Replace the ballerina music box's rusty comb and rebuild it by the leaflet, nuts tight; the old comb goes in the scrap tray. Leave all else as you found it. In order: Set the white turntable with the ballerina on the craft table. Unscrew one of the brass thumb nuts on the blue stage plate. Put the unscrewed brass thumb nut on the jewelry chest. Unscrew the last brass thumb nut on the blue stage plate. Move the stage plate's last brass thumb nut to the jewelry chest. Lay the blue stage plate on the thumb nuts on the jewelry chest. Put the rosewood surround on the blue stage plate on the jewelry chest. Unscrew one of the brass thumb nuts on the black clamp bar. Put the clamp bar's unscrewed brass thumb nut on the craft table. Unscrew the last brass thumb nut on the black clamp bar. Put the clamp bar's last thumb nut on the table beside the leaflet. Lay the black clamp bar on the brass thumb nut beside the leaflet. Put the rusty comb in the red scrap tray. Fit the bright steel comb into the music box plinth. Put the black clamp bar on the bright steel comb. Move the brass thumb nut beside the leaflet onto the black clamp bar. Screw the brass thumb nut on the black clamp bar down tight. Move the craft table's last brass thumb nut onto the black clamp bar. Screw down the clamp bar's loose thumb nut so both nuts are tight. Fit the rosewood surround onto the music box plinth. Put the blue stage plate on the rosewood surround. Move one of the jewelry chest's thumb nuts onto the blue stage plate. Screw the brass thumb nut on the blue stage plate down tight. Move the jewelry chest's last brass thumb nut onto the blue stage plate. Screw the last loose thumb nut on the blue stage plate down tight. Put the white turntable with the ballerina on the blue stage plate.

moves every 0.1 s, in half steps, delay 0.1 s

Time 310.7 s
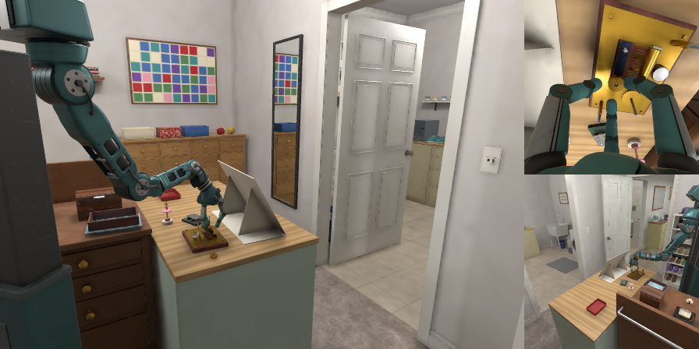C513 R454622545500600500401500485037t500474653i526515654m478513653e404564485

R520498477i494497498
R487498473i491495497
R464500469t500500499i490494496
R457500468i497498499
R469498496i501500500
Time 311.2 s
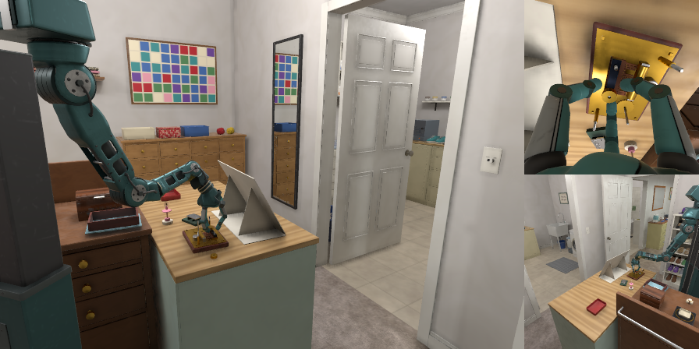C513 R453622538500600500401500485034t500474653i520511652m476514654e403567479

R483498533m502499499
R493500553
R496502558t500504500
R512504532t500506499
R535500498
